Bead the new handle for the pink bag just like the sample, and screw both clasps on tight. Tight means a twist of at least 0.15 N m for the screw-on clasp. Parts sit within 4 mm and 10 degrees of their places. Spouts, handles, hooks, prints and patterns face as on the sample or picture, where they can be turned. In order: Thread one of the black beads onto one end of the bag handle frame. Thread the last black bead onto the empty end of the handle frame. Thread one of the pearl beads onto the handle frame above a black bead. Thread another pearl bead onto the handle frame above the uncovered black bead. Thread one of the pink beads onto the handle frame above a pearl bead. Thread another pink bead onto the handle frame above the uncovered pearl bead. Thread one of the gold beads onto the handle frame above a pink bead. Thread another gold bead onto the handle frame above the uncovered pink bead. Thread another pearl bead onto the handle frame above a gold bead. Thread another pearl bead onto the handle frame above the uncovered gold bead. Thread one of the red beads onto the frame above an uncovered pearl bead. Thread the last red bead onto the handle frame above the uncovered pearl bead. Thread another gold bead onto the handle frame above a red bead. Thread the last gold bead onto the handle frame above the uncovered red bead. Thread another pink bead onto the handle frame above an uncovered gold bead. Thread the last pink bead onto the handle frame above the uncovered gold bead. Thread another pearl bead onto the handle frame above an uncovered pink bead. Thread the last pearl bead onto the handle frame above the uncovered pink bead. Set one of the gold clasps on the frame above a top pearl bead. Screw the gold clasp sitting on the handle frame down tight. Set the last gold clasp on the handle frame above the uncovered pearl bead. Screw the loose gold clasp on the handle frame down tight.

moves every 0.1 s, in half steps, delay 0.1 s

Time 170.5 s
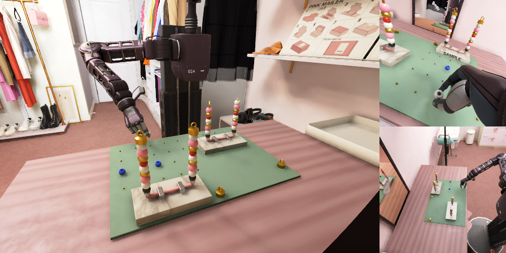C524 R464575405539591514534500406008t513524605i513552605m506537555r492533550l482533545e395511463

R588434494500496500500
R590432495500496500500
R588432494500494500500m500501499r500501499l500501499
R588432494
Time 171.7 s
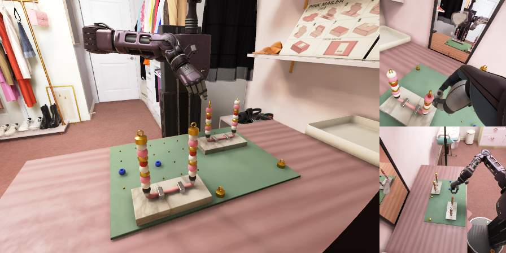C524 R515539402538591517540500408008t513524604i513552605m506538553r492536547l482535543e423496425

R514500501
R504500501
hold
hold
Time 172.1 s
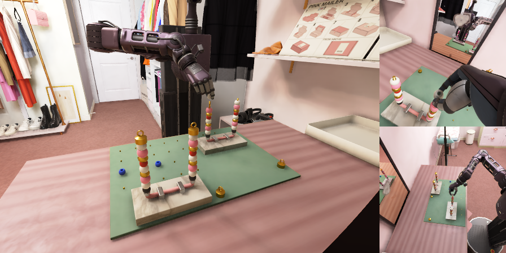C524 R518540402539591516540499408008t513524604i513552605m506538553r492536547l482535543e424496424

hold
hold
R499500502
R499500504
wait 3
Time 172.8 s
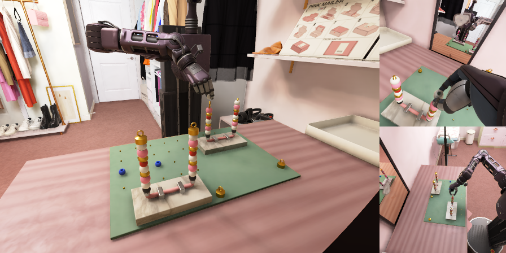C524 R518540402539591516540499408008t513524604i513552605m506538553r492536547l482535543e424496424

R502508501
R501516503
R501522503
R501526503
R501528503
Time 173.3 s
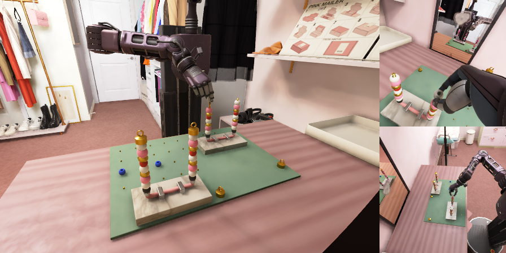C524 R518543402539591516540499408008t513524604i513552605m506538553r492536547l482535543e424498424

R501528503
R501518503
hold
Rt500509498i502490497
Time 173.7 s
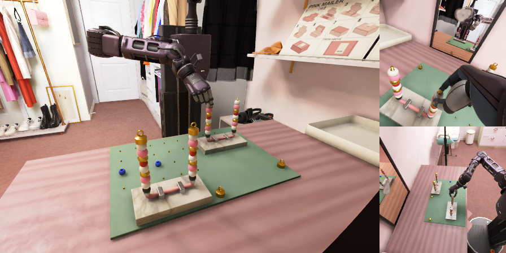C524 R518548402539591516540500408008t513525604i513552605m506538553r492536547l482535543e424500424

hold
hold
Rt500505499i500495499
R499500502t501500500i499500500
